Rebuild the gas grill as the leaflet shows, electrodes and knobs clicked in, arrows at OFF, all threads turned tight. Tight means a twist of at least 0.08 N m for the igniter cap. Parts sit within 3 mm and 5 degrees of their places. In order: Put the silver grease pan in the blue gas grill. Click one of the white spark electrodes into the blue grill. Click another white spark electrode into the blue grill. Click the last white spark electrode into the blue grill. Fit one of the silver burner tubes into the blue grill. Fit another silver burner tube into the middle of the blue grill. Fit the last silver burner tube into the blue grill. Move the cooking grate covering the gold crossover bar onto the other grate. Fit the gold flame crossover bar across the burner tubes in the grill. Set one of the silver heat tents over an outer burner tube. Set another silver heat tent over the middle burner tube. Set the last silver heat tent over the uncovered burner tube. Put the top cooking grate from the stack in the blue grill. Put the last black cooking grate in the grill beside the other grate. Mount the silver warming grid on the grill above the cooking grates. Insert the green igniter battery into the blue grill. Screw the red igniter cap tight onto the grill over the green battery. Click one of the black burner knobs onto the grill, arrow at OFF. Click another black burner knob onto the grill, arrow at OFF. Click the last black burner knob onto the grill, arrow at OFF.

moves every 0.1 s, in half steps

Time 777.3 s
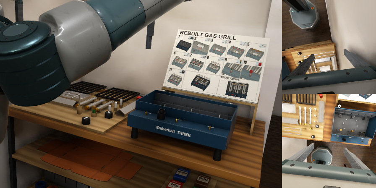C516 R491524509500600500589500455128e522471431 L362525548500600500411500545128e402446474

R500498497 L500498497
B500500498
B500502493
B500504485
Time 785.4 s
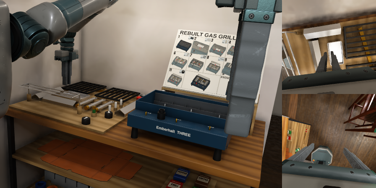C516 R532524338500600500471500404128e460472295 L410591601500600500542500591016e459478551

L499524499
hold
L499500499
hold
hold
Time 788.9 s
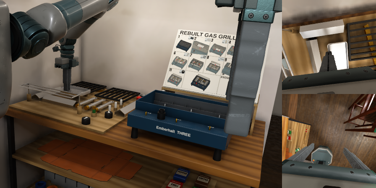C516 R532524338500600500471500404128e460472295 L411596600500600500542500591002e460480551

L544382470
L565394457
L580408447
L594430439e565436409
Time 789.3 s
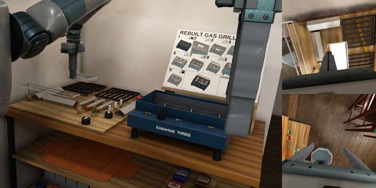C516 R532524338500600500471500404128e460472295 L421578593500600500542500591002e469467539

L601446434
L609462430
L610476429
L614486427
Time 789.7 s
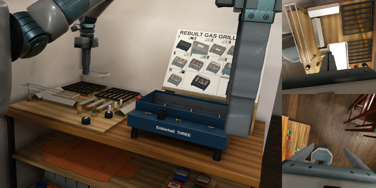C516 R532524338500600500471500404128e460471295 L440570581500600500542500591002e481459522

L614492427
L616496426
L613498426e557496399
L613498426e553498398
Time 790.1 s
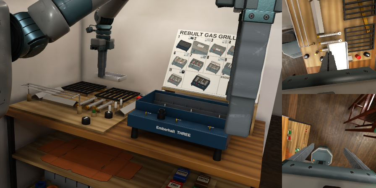C516 R532524338500600500471500404128e460471295 L460570569499600500542500591002e492458504

L613498426e549504397
L614498427e548510395
L614498427e545516395
L614498427e540518394
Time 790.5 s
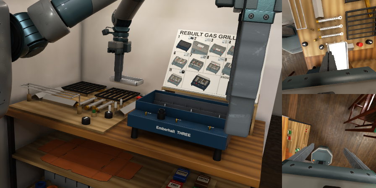C516 R532524338500600500471500404128e460471295 L480570556499600500542500591002e500459486

L614498427e536522395
L616498426500500497500e531524398
L614498427e526526402
L614498427e522528407
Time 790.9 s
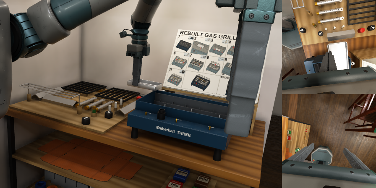C516 R532524338500600500471500404128e460471295 L500570543500600500542500591002e506463469

L613498426e519530412
L614498424e515530419
L613498426e514534424
L613504426e514538432
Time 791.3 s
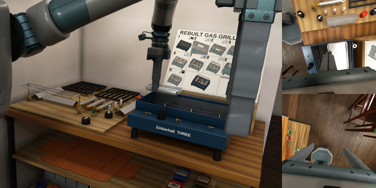C516 R532524338500600500471500404128e460471295 L521570531500600500542500591002e508468454

L610514429e515544442
L600538436e518552456
L583560447e521562470
L556574463e521562484
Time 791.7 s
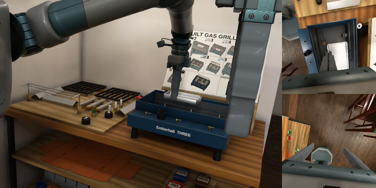C516 R532524338500600500471500404128e460471295 L539576519499600500542500591002e511476445

L531574480e518552496
L513560493
L500542497
L497522500
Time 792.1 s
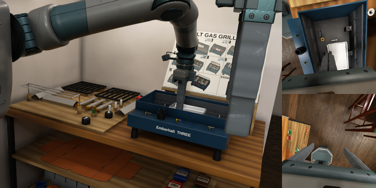C516 R532524338500600500471500404128e460471295 L543587517500600500542500591002e514483445

hold
hold
hold
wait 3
L497512497501500501500
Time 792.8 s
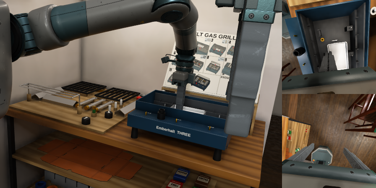C516 R532524338500600500471500404128e460471295 L543589517500600500542500591002e514484446

L496526496503498503500
L496540496
L497544497503500500500
L497542500
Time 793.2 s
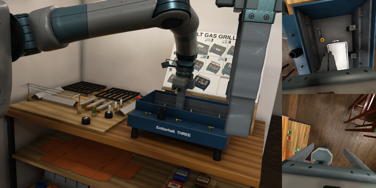C516 R532524338500600500471500404128e460471295 L542595516499600501541499591002e515489445

L497534500
L497524500
L499516499
hold
